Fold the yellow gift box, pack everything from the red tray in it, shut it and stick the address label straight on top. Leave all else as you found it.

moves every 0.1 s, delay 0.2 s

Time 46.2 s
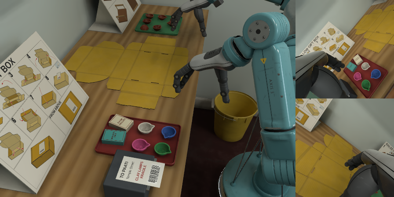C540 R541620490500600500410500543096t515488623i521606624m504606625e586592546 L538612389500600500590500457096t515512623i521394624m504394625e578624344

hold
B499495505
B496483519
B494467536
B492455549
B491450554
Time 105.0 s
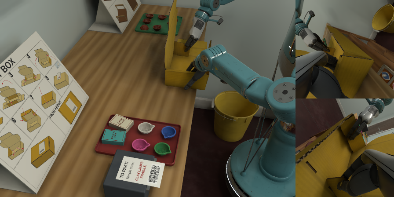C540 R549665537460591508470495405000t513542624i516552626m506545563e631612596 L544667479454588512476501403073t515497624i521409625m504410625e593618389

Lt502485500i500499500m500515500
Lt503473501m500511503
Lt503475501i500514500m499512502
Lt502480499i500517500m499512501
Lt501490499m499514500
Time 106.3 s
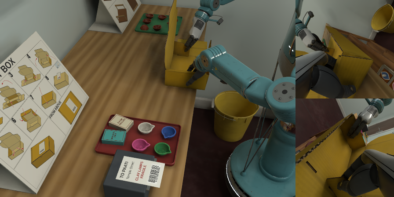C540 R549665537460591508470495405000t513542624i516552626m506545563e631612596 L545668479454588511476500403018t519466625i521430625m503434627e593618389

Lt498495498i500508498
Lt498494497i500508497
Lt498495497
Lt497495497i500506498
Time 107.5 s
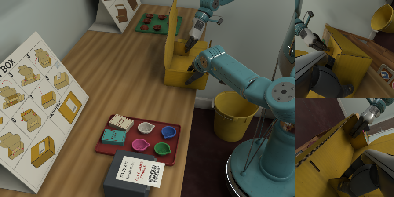C540 R549667538462592509470497405000t512540624i516555626m506545563e631612596 L543668478455588512475500403010t516462623i521436624m504437625e592618389

R500495500t502490500i499510499m500499505
R500489500t502486500i499514499m500499504 Lt502488495
R500476500i499512500m500499508
R499463500 Lt502488496i500506498
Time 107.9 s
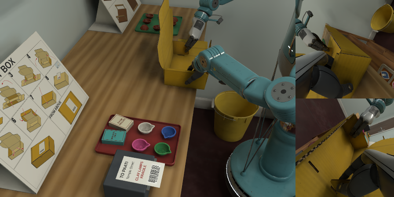C540 R549665538462592509470497405004t514533624i516560625m506544565e631611597 L543668478454588512475500403005t516460622i521439624m504440625e592618389

R497459494499501499500m500501504e491483504
R495466485497501497500m500500502e485486498
R491479471495502494500m500500502 Lm501508497
R488491460494503492500m500500502
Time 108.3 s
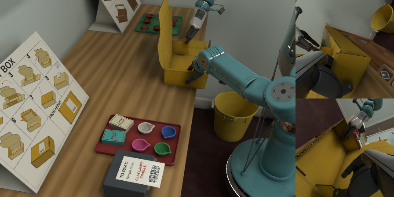C540 R548650536463592509469497405017t515524624i515570626m506544571e627605598 L543668479454588512475500403004t516459622i521439624m504440625e592618389

R485498452493503492500m500500502
R485500450492503492500
R485501450491504491500
R485501450491504491500
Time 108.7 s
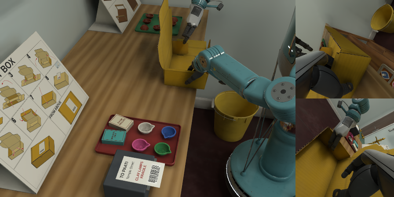C540 R544647519473596501465492407018t515524624i515570626m506543574e615606586 L543668478454588512475500403004t516459623i521439624m505440625e592618389

R484501450492504491500
R485501451492503492500
R488506460493503494500 Lt502487495i499507498
R492513474495502496500
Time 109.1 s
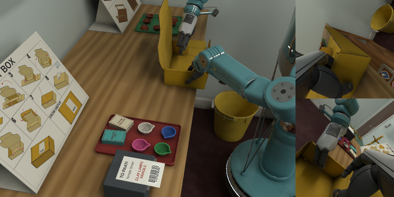C540 R538647498487599491459486410018t515524624i515570626m506543574e606608568 L543668478454588512475500403004t517459623i521439624m505440625e592618389

R496513487
R499506495499501499500
hold
R500500501
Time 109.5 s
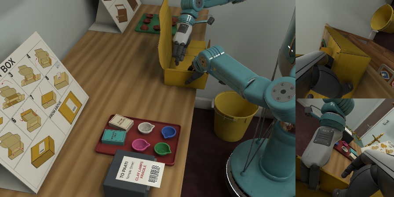C540 R535651487492599485456483412018t515524624i515570626m506543574e604609560 L543668479454588512475500403004t517459623i521439624m505440625e592618389

hold
hold
hold
hold
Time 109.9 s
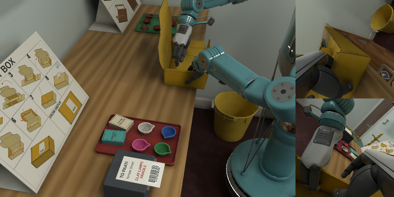C540 R535651488492599485455483412018t515524624i515570626m506543574e604609561 L543668478454588512475500403004t517459623i521439624m505440625e592618389

hold
R501500500 L499500500500501500500
R501500500500501500500 L499500500500502500500
R501500501500502500500 L500500500500502500500
R500500501500503500500 L500500500500502500500t503488495i500508497m500508497
L500500499
hold
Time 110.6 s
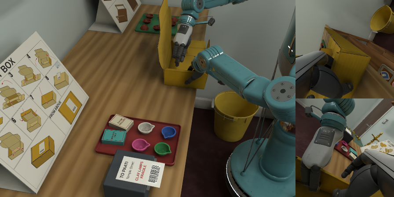C540 R535651488492599485453483413018t515524624i515570626m506543574e604610561 L543668479455588513473500404004t517459622i521439624m505440625e592617389

hold
hold
R500506500500496500500
R500512500500493500500
